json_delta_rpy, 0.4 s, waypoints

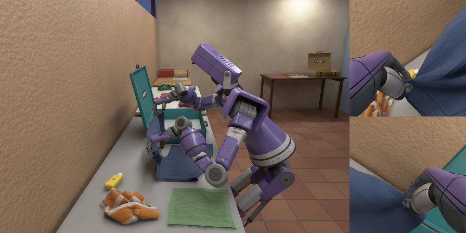R 525 -231 241, 25 -10 -96, 96 -6 26, 0, tips 18 48 121, 21 62 127, 3 54 123, -12 52 122. L 506 152 142, 26 1 -96, -96 0 -26, 0, tips 16 -46 121, 21 -61 126, 3 -57 125, -12 -53 122. Base. Camera 340 1331 683, 5 -96 -28, -100 -4 -2

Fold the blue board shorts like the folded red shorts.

{"right": {"position": {"x": 15.3, "y": 0.5, "z": 0.0}, "rotation": {"roll": 0.0, "pitch": -0.1, "yaw": 0.0}, "thumb": {"thumb_x": 3.8, "thumb_y": 31.4, "thumb_z": -20.9}, "index": {"index_x": -1.8, "index_y": -30.4, "index_z": -14.4}, "middle": {"middle_x": 2.1, "middle_y": -8.4, "middle_z": -4.4}, "ring": {"ring_x": 0.0, "ring_y": -0.1, "ring_z": 0.0}}, "left": {"position": {"x": 15.4, "y": -0.7, "z": -0.2}, "rotation": {"roll": 0.0, "pitch": -0.1, "yaw": 0.1}, "thumb": {"thumb_x": 5.6, "thumb_y": -31.7, "thumb_z": -20.1}, "index": {"index_x": -1.2, "index_y": 28.4, "index_z": -13.3}, "middle": {"middle_x": 1.8, "middle_y": 12.2, "middle_z": -6.0}, "ring": {"ring_x": 0.0, "ring_y": -0.4, "ring_z": 0.0}}, "base": {"forward": -13.0, "left": 0.0, "turn_left": 0.1}}
